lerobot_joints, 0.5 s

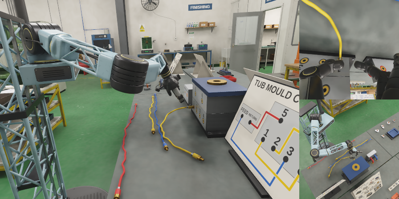R joints 55 105 82 117 47 -79 165, 743 20 98, 47 -1 -88, 14 99 6, 26, tips 0 -26 158, 30 124 157, 0 24 160, -30 122 160. Torso joints 701. Camera 259 -1000 457, 26 92 -30, 96 -29 -5
{"j1.pos": 54.9, "j2.pos": 105.1, "j3.pos": 82.1, "j4.pos": 117.2, "j5.pos": 47.4, "j6.pos": -78.8, "j7.pos": 164.7, "grip.pos": 17, "thumb_x.pos": 0.0, "thumb_y.pos": -25.7, "thumb_z.pos": 157.8, "index_x.pos": 30.3, "index_y.pos": 124.3, "index_z.pos": 156.9, "middle_x.pos": 0.0, "middle_y.pos": 23.7, "middle_z.pos": 160.1, "ring_x.pos": -30.3, "ring_y.pos": 121.7, "ring_z.pos": 159.7, "t1.pos": 700.7}

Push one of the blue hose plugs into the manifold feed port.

{"j1.pos": 46.1, "j2.pos": 103.3, "j3.pos": 82.9, "j4.pos": 115.4, "j5.pos": 54.7, "j6.pos": -73.5, "j7.pos": 150.8, "grip.pos": 18, "thumb_x.pos": 0.0, "thumb_y.pos": -26.1, "thumb_z.pos": 158.3, "index_x.pos": 30.3, "index_y.pos": 124.5, "index_z.pos": 156.8, "middle_x.pos": 0.0, "middle_y.pos": 24.0, "middle_z.pos": 160.0, "ring_x.pos": -30.3, "ring_y.pos": 126.0, "ring_z.pos": 155.5, "t1.pos": 701.1}
